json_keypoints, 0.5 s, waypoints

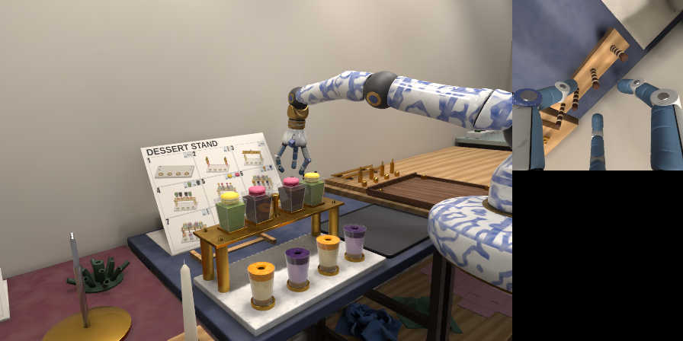R 747 34 127, 15 1 -99, 98 16 15, 61, tips 0 -39 146, 33 19 146, -33 19 146. Base. Camera -156 869 399, 78 -58 -22, -60 -80 -4
{"arm": {"points": [729.0, 32.7, 245.9, 707.7, 27.2, 121.3, 786.5, 40.4, 133.4], "thumb": [0.0, -38.7, 146.4], "index": [33.0, 19.1, 146.1], "middle": [-33.3, 19.1, 146.5]}, "base": [0.0, 0.0, 0.000]}

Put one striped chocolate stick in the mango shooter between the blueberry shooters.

{"arm": {"points": [729.1, 33.4, 240.5, 709.1, 28.0, 115.9, 786.5, 40.9, 128.2], "thumb": [0.0, -36.3, 146.4], "index": [31.1, 18.1, 146.1], "middle": [-30.8, 17.6, 146.4]}}
